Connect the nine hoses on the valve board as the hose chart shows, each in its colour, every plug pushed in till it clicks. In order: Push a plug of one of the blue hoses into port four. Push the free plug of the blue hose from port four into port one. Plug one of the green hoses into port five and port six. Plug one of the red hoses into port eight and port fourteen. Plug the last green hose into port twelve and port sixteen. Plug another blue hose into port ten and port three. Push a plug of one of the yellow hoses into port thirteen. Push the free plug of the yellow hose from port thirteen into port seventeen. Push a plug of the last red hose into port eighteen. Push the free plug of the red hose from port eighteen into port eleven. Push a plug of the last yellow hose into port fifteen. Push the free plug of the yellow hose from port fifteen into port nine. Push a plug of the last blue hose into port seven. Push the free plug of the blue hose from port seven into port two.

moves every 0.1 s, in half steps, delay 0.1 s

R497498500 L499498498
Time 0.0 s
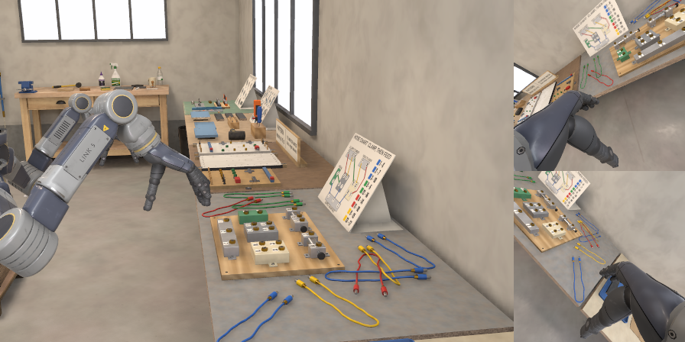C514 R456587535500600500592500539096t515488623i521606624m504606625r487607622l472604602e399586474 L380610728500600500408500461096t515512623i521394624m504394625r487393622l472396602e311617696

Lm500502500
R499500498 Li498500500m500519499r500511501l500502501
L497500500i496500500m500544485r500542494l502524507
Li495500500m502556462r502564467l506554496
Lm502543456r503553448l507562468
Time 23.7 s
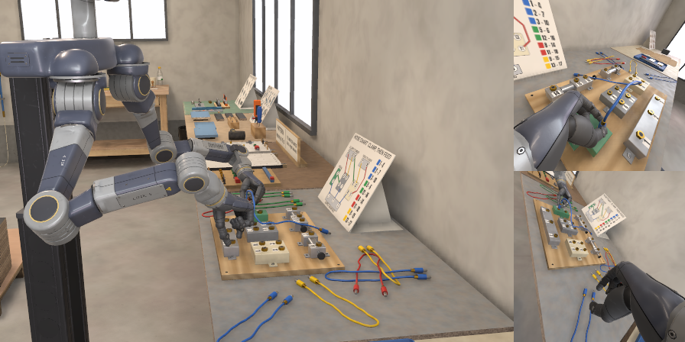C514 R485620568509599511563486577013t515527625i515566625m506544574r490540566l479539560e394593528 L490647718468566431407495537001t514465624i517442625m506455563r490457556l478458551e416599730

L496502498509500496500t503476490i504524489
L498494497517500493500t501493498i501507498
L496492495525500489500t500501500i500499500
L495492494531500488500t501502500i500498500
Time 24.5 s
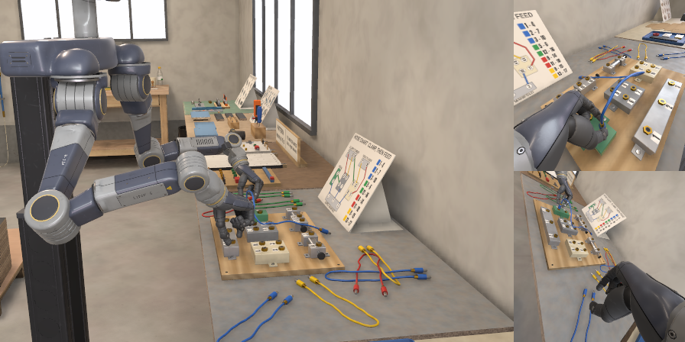C514 R485619568509599510562486577013t515527625i515566625m506544574r490540566l479539560e394593528 L490645717480588457407496536007t514469624i516438626m506455563r490457556l478458551e404604725

L496488491546500478500i499500500m500502505
L496496491543500481500t501496500i500504500m500501511r500503510l501503509
L496496495526500488500i500505500l501502507
Li500506500
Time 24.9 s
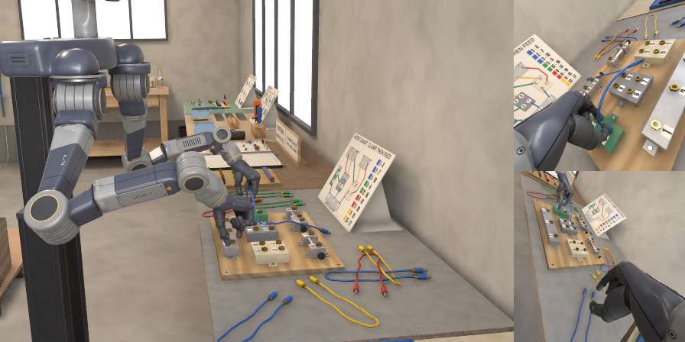C514 R485619568509599511563486577013t515527625i515566625m506544574r490540566l479539560e394593528 L490642716495599490406499535006t514468624i516438626m506457568r490459560l478460555e397610713

Lt500496500i500506500
Li500506500
Lt500497500i501506499
L497502500t500496500i500501499
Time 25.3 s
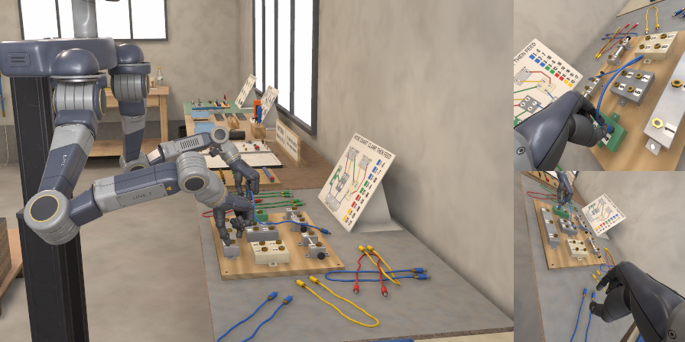C514 R485619568509599511563486577013t515527625i515566625m506544574r490540566l479539560e394593528 L490642716497600494406500535000t515464624i516444626m506457574r490460566l478461560e396610711

L496508501t500495500e505506486
L497516502t500498500i501505499e506508481
L497520502t501495498i502511497m500500499r500500499l501500499e506506481
L498524504t500492497i502514496m500500497r500500497l501500497e505506479
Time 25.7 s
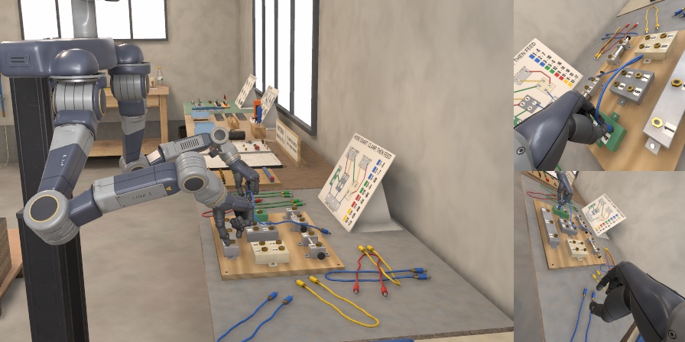C514 R485619568509599511563486577013t515527625i515566625m506544574r490540566l479539560e394593528 L490643717497600493406500535000t515463625i516443626m506457574r490460566l478461560e397611709

L496522505t501489496i503515495e504506482
L495526504t500487496i502515495m500500497r500500497e504506482
L495530506t501486496i503516495m500500497r500500497l501500497e504506482
L495532506e504506482
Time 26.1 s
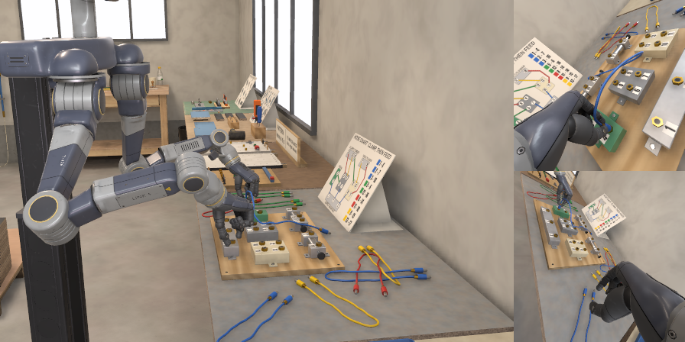C514 R485619567509599511563486577013t515527625i515566625m506544574r490540566l479539560e394593528 L490645716498600493406501535000t516464625i517446626m506456571r490460563l479461557e398612706

Lt500487496i502515495m500500497r500500497
L495534506501502504500t500490497i500512496m500500497r500499497l500499498
Li500510496m500500497r500499498
hold
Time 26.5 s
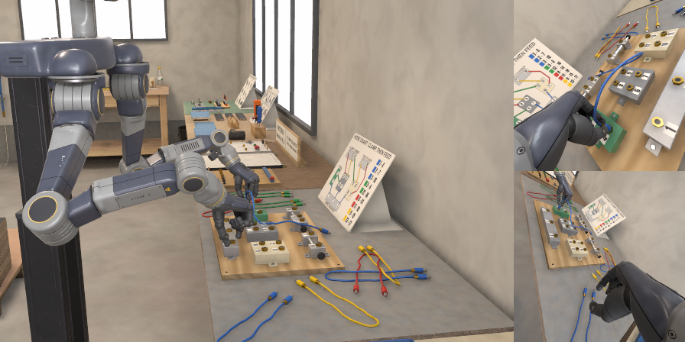C514 R484620567509599511563486577013t515527625i515566625m506544574r490540566l479539560e394593528 L490645716499600494406501535000t515465625i517447626m506456568r490460560l479461554e399613705

L493530508
L496522508
L496512508m500500501r500499501l500500501
R501498504 L496510508
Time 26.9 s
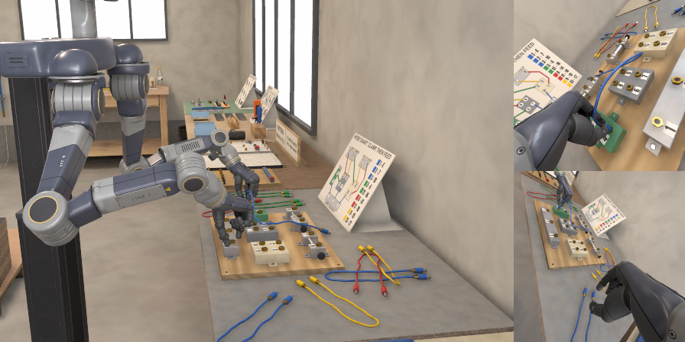C514 R485620567509599511563486577013t515527625i515566625m506544574r490540566l479539560e394593528 L490644716498600494406500535000t515465625i517447626m506456566r490460559l479460553e399613705

L496514508i501511496
L494520509t500487496i501512496m500499500r500499499l500500499
L492528509t500486496i502513496m500499499r500499498l500499499
L493534510e503504478
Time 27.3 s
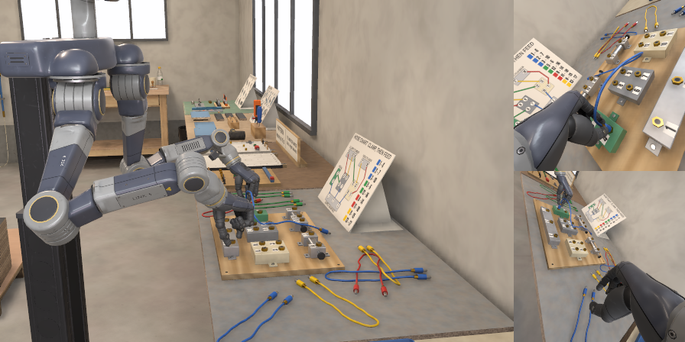C514 R485619567509599511563486577013t515527625i515566625m506544574r490540566l479539560e394593528 L490645716498600494406501535000t516465625i516447626m506456567r490458559l478460554e399613705

L494540509t500488497i502512496m500500498r500499498l500499499e505506476
L494542509t500490497i501511496m500500499r499500500
Lm500500501r500500501l501501501
L494544509
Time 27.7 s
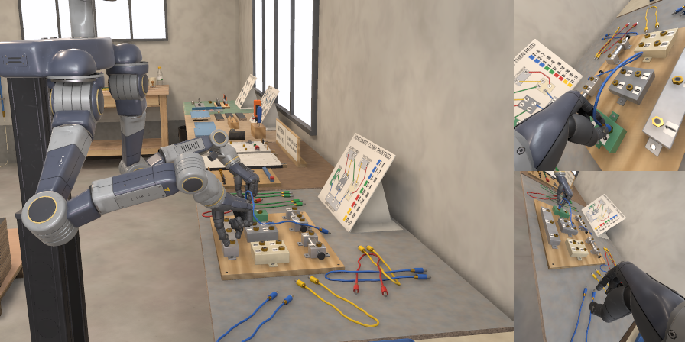C514 R484619567509599511563486577013t515527625i515566625m506544574r490540566l479539560e394593528 L490645716499600494406502535000t516465625i516446626m506456565r490458558l478459552e400613703

hold
hold
L498518504t500495499i501506499
L500498500t500501500i500501500
L502492499t500502500i500499500
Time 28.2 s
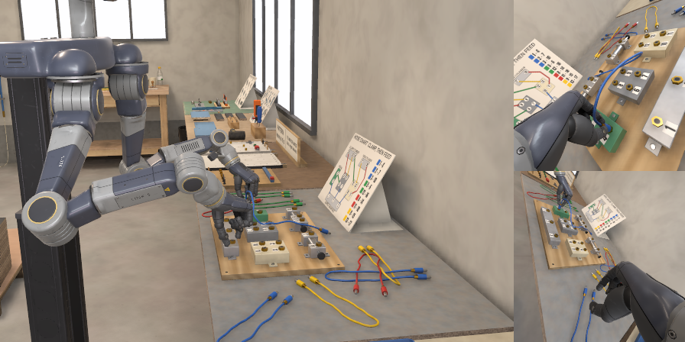C514 R484620567509599511563486577013t515527625i515566625m506544574r490540566l479539560e394593528 L490645716498600494406501535000t515465624i516445626m506455567r490458559l479460554e400613703

L500490500t500502500i499497500
Lt500503500i500496500
Lt500506499i498485500m500500502r500501501l500500501
Lt500507500i499484498m500501504r500500502l500501503
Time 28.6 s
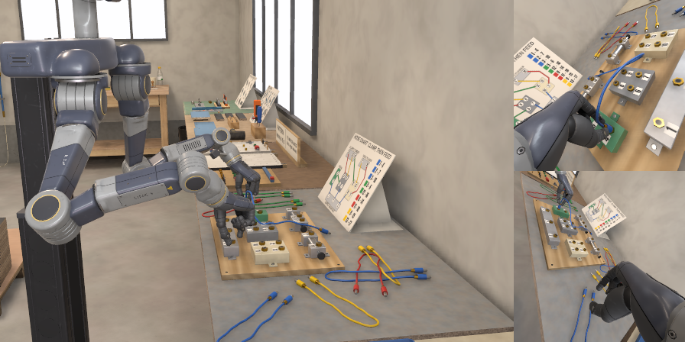C514 R485619568509599510563486577013t515527625i515566625m506544574r490540566l479539560e394593528 L490643716497600494406499535003t516468625i516446626m506455567r490458559l479460554e400613704

Lt499503500i499489498m500501505r500499503l500501504
Li500497499m500501504r500500503l500501504
Lt500498500m500500503l500500502
Li500502500m500500502r500500502l500500502
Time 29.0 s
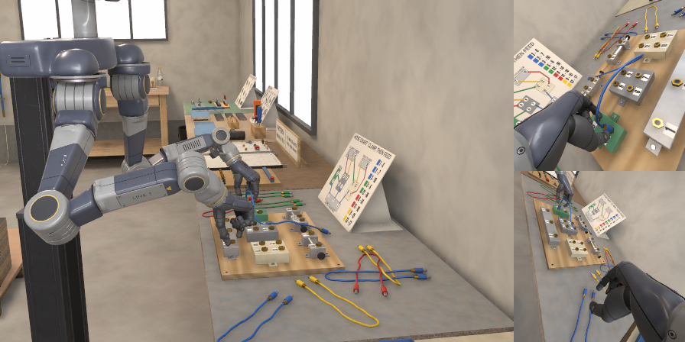C514 R485619568509599511563486577013t515527625i515566625m506544574r490540566l479539560e394593528 L490643716497600494406499535014t515474625i515432625m507457571r490458562l478461558e400613704

L497500500i500502500m500500502r500500502
hold
Lr500501501
hold
Lr500501501
L496498501t500499500i500501500
L494494502
L494494502t500494500i500505500
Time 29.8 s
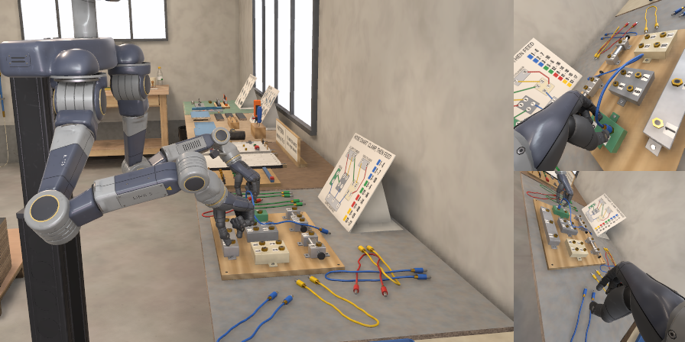C514 R485619568509599511563486577013t515527625i515566625m506544574r490540566l479539560e394593528 L490643716497600494406499535012t515472625i515434626m507457574r490459565l478461559e400613704

Li500505500
Lt499494500i500506500
Lt500494500i501506500
Lt500495500i501506500
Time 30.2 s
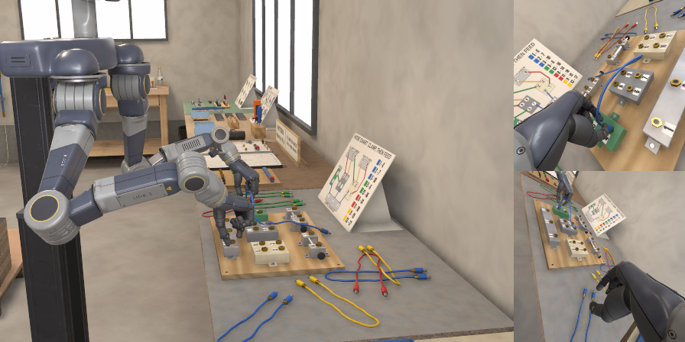C514 R485619568509599511563486577013t515527625i515566625m506544574r490540566l479539560e394593528 L490642716497600494406499535004t515466625i515439626m507457574r490459566l478461559e400613704

Lt500494500i501506500
Lt500499500i501506500
Lt500495499i500505499
Lt501488497i502511497m500500498r500500499l501500499
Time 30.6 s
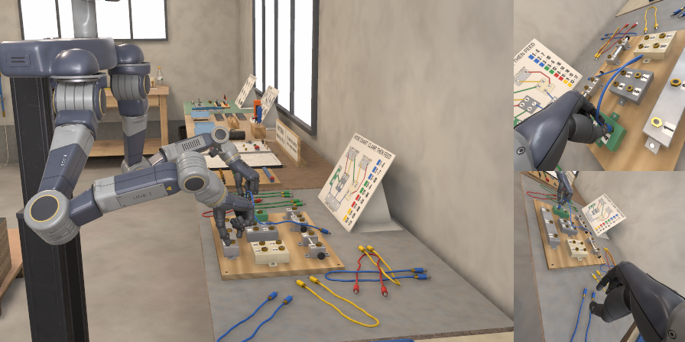C514 R485619568509599511563486577013t515527625i515566625m506544574r490540566l479539560e394593528 L490642716497600494406499535000t515463625i516444627m507457574r490459566l478461559e400613704

Lm500500497r500500497l501500497
L497506502t501487497i502510497m500500497
L497512502m500500497r500500497
L497520502t500487496m500500497r500500497l500499498
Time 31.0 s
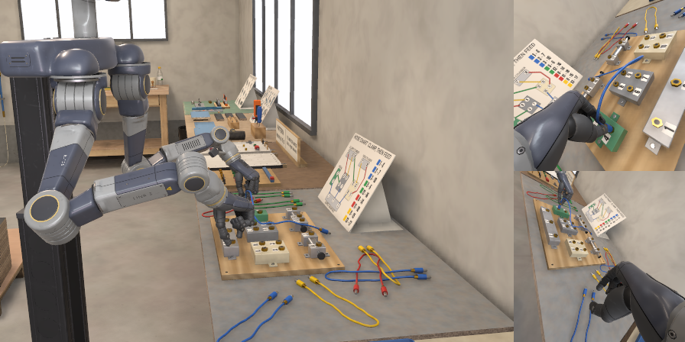C514 R485619568509599511563486577013t515527625i515566625m506544574r490540566l479539560e394593528 L490642716497600494406499535000t515463626i517446626m507457572r490459564l479461558e400613704

L498526504
L496532505
L498536507t501485496i501512496m500499498r499499498l500499498
L498530511t501484495i501513495
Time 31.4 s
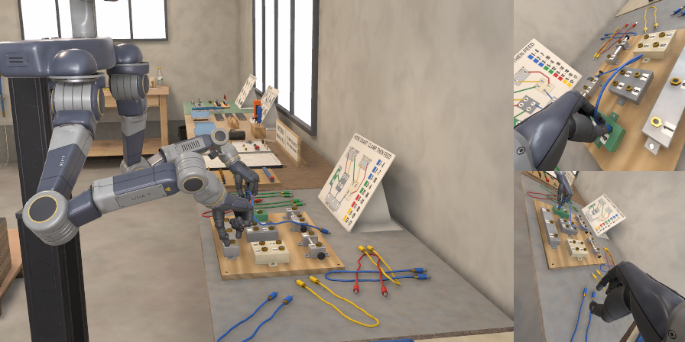C514 R485620567509599511563486577013t515527625i515566625m506544574r490540566l479539560e394593528 L489644716497600494407500536000t515463626i517446626m507457569r491459561l479460555e400613703

L498534511t501483494i501514495m500500497r500499498l500499498
Lt501482494i502515495m500500497r500499498l500499498
L498534514
hold
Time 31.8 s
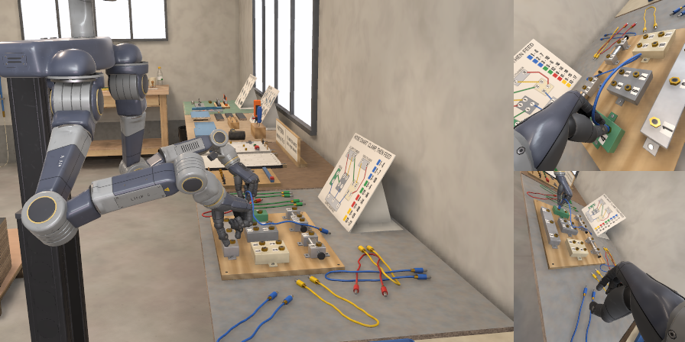C514 R484619567509599511563486577013t515527625i515566625m506544574r490540566l479539560e394593528 L489645715498600494407501536000t515463626i516447626m507456566r490458558l478459553e400613703

Lt501486496i501510496m500499499r500499499
L498534511t500487496m500500501r500500501l501501500
hold
L500528510m500501502r500501502l501501502
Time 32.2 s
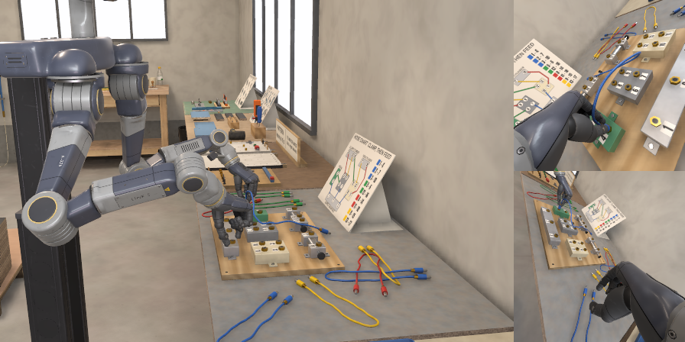C514 R484619567509599511563486577013t515527625i515566625m506544574r490540566l479539560e394593528 L489645716498600493407501536000t516462626i518446626m507455564r490457557l478458552e400613703

L503518510
L504512512
hold
L501518512t500485495i501513496
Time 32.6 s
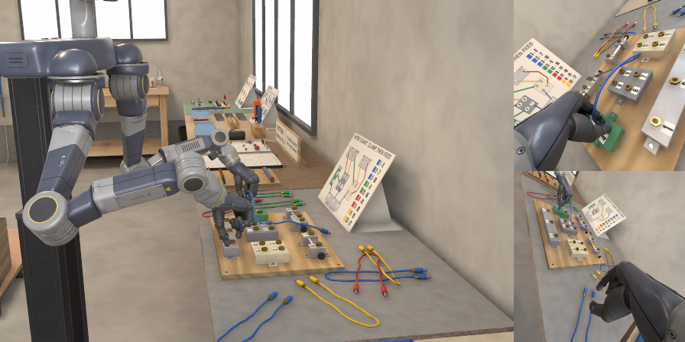C514 R485619568509599511563486577013t515527625i515566625m506544574r490540566l479539560e394593528 L489644716497600493407500536000t516463626i517446626m507456566r490458559l479459554e400613703

L499526513t500483495i501514495m500499499r500499499l500500499
L499534513
L501540514m500499498r500499498l500499498
L502542516
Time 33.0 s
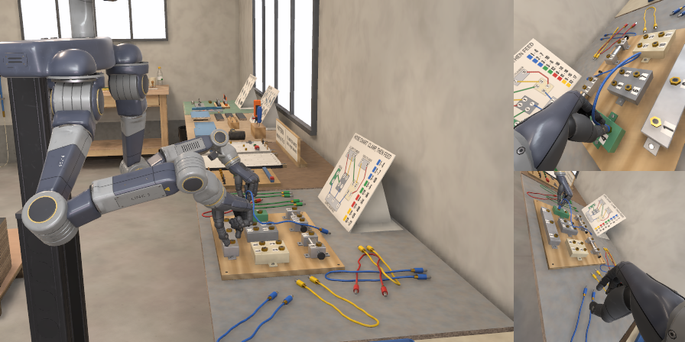C514 R484619567509599511562486577013t515527625i515566625m506544574r490540566l479539560e394593528 L490645716498600493407501536000t516463626i517447626m507456566r490458559l479459553e400613703

L502544516t500487496i502510497m500501500
Lm500501502r500501501l500501501
L501546514
hold
